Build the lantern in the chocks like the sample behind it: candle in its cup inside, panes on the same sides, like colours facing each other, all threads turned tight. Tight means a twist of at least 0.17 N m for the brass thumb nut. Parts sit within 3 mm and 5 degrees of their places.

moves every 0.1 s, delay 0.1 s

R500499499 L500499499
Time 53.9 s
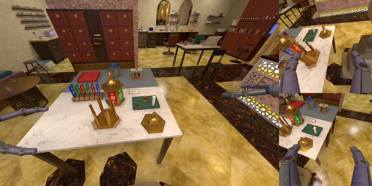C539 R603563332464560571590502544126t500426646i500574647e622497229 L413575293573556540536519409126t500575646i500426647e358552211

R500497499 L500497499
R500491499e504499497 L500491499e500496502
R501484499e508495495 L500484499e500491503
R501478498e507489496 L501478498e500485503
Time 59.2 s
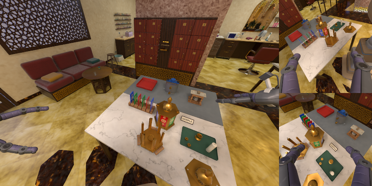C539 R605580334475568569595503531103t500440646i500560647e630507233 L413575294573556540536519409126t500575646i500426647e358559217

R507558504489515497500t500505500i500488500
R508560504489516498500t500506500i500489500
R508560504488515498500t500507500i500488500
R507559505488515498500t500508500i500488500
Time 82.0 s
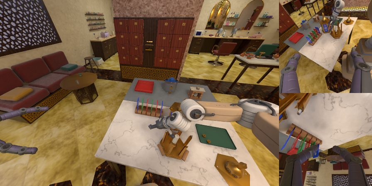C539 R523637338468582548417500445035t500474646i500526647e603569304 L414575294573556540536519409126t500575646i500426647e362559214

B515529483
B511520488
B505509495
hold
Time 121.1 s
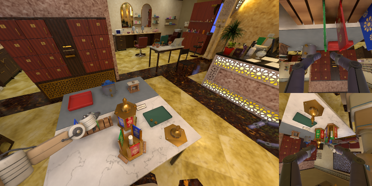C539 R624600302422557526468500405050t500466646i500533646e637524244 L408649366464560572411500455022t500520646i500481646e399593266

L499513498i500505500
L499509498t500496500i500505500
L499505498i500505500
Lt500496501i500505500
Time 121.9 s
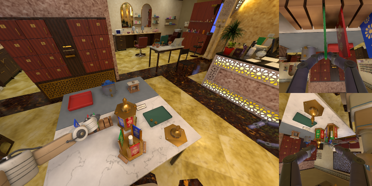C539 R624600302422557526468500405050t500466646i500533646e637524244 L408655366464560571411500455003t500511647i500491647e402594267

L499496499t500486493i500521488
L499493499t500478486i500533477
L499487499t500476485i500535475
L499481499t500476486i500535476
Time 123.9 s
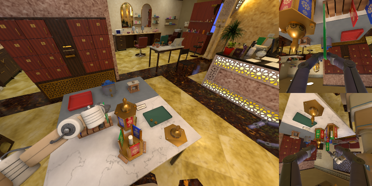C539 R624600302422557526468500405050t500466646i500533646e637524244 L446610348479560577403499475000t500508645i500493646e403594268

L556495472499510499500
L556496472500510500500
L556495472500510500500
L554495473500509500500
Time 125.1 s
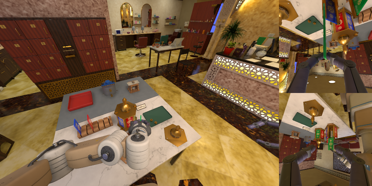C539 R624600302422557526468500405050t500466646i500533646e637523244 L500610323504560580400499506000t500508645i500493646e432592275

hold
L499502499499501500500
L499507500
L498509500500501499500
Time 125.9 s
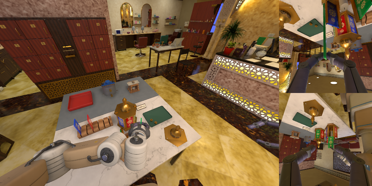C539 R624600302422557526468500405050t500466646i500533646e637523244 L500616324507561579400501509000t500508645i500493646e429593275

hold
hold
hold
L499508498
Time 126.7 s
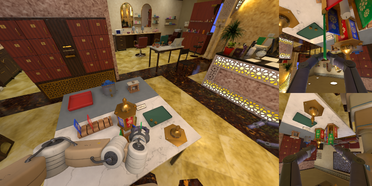C539 R624600302422557526468500405050t500466646i500533646e637523244 L500628324507561579400500509000t500508645i500493646e428590277

L499543498
L499538499
L499530498
L498523498
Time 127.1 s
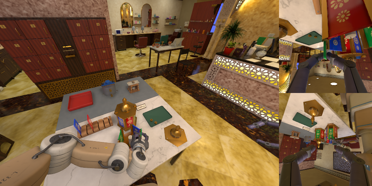C539 R624600302422557526468500405050t500466646i500533646e637523244 L500646324507560579400500509000t500508645i500493646e432587279

L499514498
L499508498500500500500
L499504498
hold
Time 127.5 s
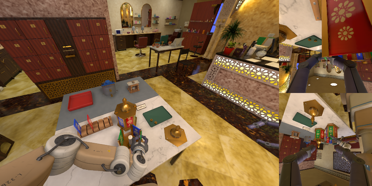C539 R624600302422557526468500405050t500466646i500533646e637523244 L500653324507560579400500509000t500508645i500493646e434588279

hold
L499498499t500482491i500528483
L499496499t500494497i500510495
L499493499t500501500i500499500
L498490499t500503500i500497500
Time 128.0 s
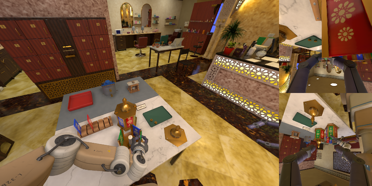C539 R624600302422557526468500405050t500466646i500533646e637523244 L500653324507561579400500509000t500509646i500493646e434588279

L497484499t500504500i500496500
L495479501t500511500i500489500
L485481504500498500500t500508500i500490500
L473485508500495500500i500493500
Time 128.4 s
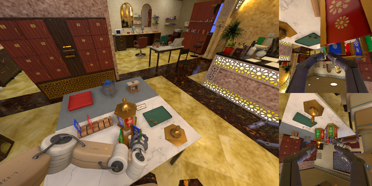C539 R624600302422557526468500405050t500466646i500533646e637523244 L499646324507561579400501509010t500515646i500488647e431587280

L458490514500493500500
L446496519501492500500
L441499521501491500500
L439499521500490500500
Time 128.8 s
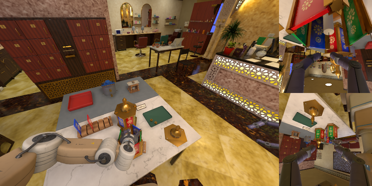C539 R624600302422557526468500405050t500466646i500533646e637523244 L482643330500561579400500499022t500520646i500481647e417586279

L439499521500491501500
L439500521501491501500
L440501521501490500500
L440502521500490500500
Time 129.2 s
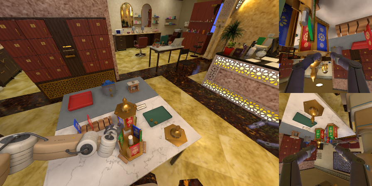C539 R624600302422557526468500405050t500466646i500533646e637524244 L455643340488561579401500485022t500520646i500481647e401582276

L440502521500491500500e477491492
L438501521500491500500
L439501521500491500500
L441501520500491500500
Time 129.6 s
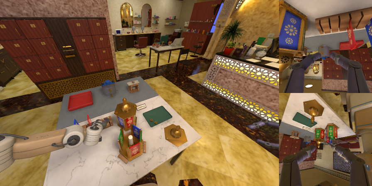C539 R624600302422557526468500405050t500466646i500533646e637524244 L428644350477561576404500471022t500520646i500481647e390578272

L446501519501492500500
L453502516500493500500
L466503511500494500500
L479506506
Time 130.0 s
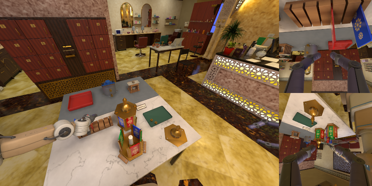C539 R624600302422557526468500405050t500466646i500533646e638524244 L404645358468561573409500459022t500520646i500481647e386577269

L488507503501498501500
L494506501
L497504499
hold
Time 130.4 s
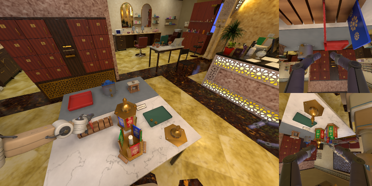C539 R624600302422557526468500405050t500466646i500533646e638524244 L398649361464560572410500456022t500520646i500481647e387578270

hold
hold
L500506498500500499500t500495500i500505500
L500514498
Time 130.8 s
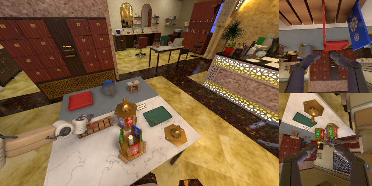C539 R624600302422557526468500405050t500466646i500533646e638524244 L397649361465560572410500456022t500519646i500481647e387578270

L500514499t500495500i500505500e510504505
L499509499t500495500i500505500
L499504499t500495500i500505500
Lt500495500i500505500
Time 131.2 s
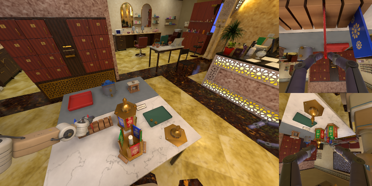C539 R624600302422557526468500405050t500466646i500533646e638524244 L398655361465560572410500456009t500513646i500487647e390580271

Lt500495500i500505500
Lt500495500i500505500
Lt500496498i500507497
L499498499t500487493i500521489
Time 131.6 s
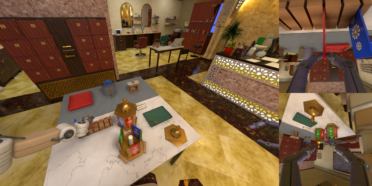C539 R624600302422557526468500405050t500466646i500533646e638524244 L398656361465560572410500456002t500508647i500490648e390580271

L499496499t500479487i500533479
L499492499t500477486i500534477
L499486499t500477486i500535477
L500481499
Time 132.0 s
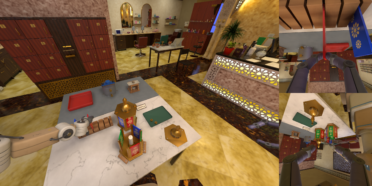C539 R624600302422557526468500405050t500466646i500533646e638524244 L398654360465560572410500456000t500507645i500492646e390579270

L500475498
L501470498
L507467496500504500500
L516465494500511500500
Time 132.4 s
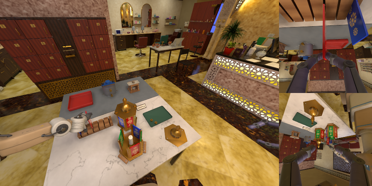C539 R624600302422557526468500405050t500466646i500533646e638524244 L399643360466560572410500457000t500507645i500492646e385575269

L529469490500519500500
L541477487499525500500
L547479485500529500500e487483495
L550479485500531499500
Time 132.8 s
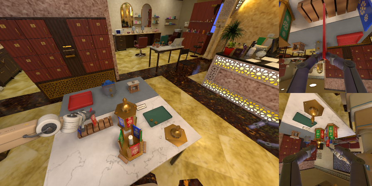C539 R624600302422557526468500405050t500466646i500533646e638524244 L414630356489561579401500486000t500507645i500492646e378569266

L549480485500532499500
L549479485500532500500
L550479485500532500500
L550480486500531499500
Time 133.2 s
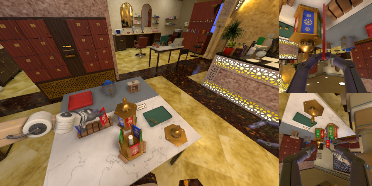C539 R624600302422557526468500405050t500466646i500533646e638524244 L437622350525561575405499532000t500507645i500492646e374562264

L552479486500532499500e508484514
L550479486500531499500
L547480487500530500500
L541483489500527500500
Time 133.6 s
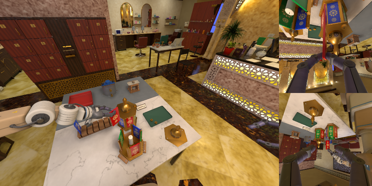C539 R624600302422557526468500405050t500466646i500533646e638524244 L460613344557560556430500571000t500507645i500492646e377557269

L532488491500521500500
L522494493499514499500
L513497495500509499500
L507500496500505500500
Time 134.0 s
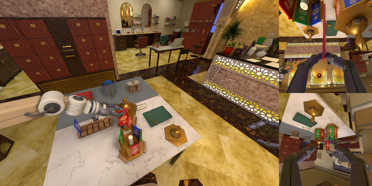C539 R624600302422557526468500405050t500466646i500533646e637524244 L473610341570561538452501588000t500507645i500492646e383553276

L503500497500503500500
hold
L499499499
hold
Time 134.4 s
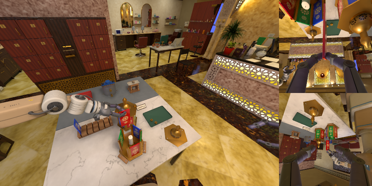C539 R624600302422557526468500405050t500466646i500533646e637524244 L475610340571561535456500590000t500507645i500492646e385553277

hold
L499503499499501499500
L499508500498502499500
L499510500498503499500
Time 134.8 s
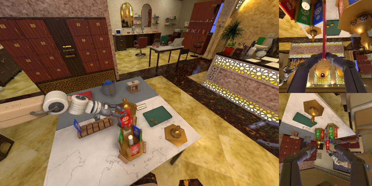C539 R624600302422557526468500405050t500466646i500533646e637524244 L475612340572561533457502590000t500507645i500492646e385554278

L499510500
L499510500499501499500
L499509499
L498505499
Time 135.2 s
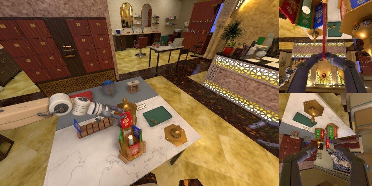C539 R624600302422557526468500405050t500466646i500533646e637524244 L475617341574560530459504591000t500507645i500492646e387557278

L499500498
hold
hold
L499508499
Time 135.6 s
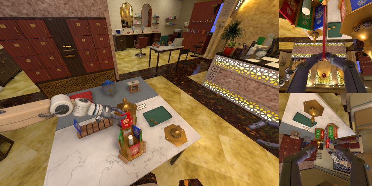C539 R624600302422557526468500405050t500466646i500533646e637524244 L475618341574560530459504591000t500507645i500492646e388558278

L499519499
L499530498
L499537498
L499542498
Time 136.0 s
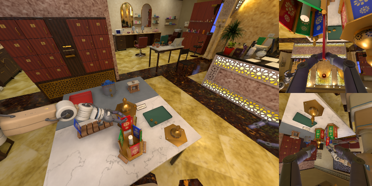C539 R624600302422557526468500405050t500466646i500533646e637524244 L475628341574560530460505591000t500507645i500492646e389563279

L499543499
L499540498
L499532498
L498521499
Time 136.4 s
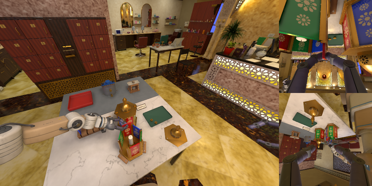C539 R624600302422557526468500405050t500466646i500533646e637524244 L475647341574560530460505591000t500507645i500492646e396574278

L499513498
L499508499
L499505499
hold
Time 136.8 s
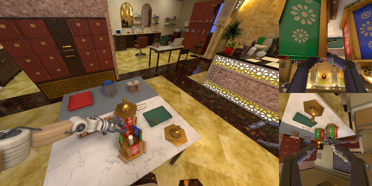C539 R624600302422557526468500405050t500466646i500533646e637524244 L475653341574560530460504591000t500507645i500492646e399578278

hold
L499499499t500483491i500528483
L499497499t500494498i500510496
L499495499t500501500i500499500
L500491499t500503500i500497500
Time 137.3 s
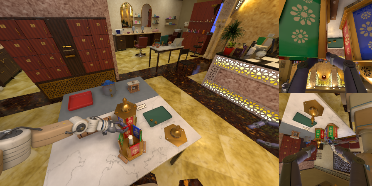C539 R624600302422557526468500405050t500466646i500533646e637524244 L475653341574560530459504591000t500507645i500492646e400578278

L499485499t500505499i500496499e495490503
L497481498500499500500t500511500i500491500e491488502
L489480499500495500500i500492500e484488497
L479481500500490500500t500506501
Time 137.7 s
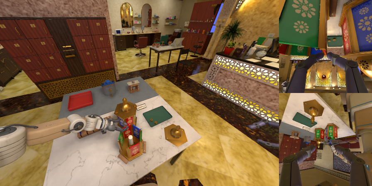C539 R624600302422557526468500405050t500466646i500533646e637524244 L474648341574560531459504591010t500513645i500487646e396575278

L464488501500483501500i500498500
L451495503500477502500
L445499504499474501500
L441500504499472501500
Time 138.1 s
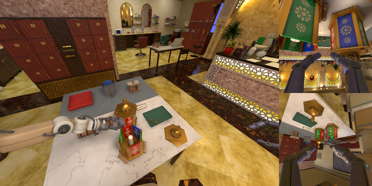C539 R624600302422557526468500405050t500466646i500533646e637524244 L459643343563562548438503578022t500520646i500481646e384572270

L440501504499471502500
L441501505499471502500e484497482
L440500505498470502500
L441500505498471502500
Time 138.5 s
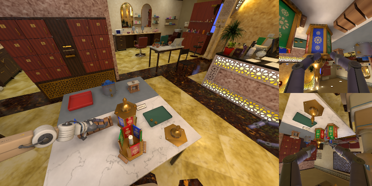C539 R624600302422557526468500405050t500466646i500533646e638524244 L433644346536564568410503544022t500520646i500481646e375572260

L441501505498472501500
L439501506498470501500
L441501506498471501500
L442501506498471501500
